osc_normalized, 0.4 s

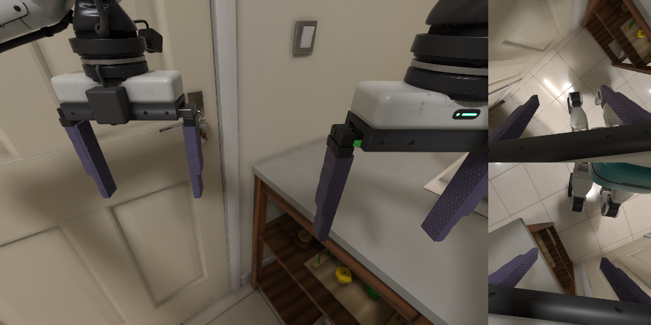R 335 -163 217, 0 0 -100, 0 100 0, 128. L 417 141 212, 0 0 -100, 0 -100 0, 128. Base. Head 0 33. Camera 159 0 424, 84 0 -54, 0 -100 0

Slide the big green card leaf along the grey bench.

[0.000, 0.000, 0.000, 0.000, 0.000, 0.000, -1.00, 0.000, 0.000, 0.000, 0.000, 0.000, 0.000, -1.00, 0.193, -0.023, -0.422, 0.000, 0.000]
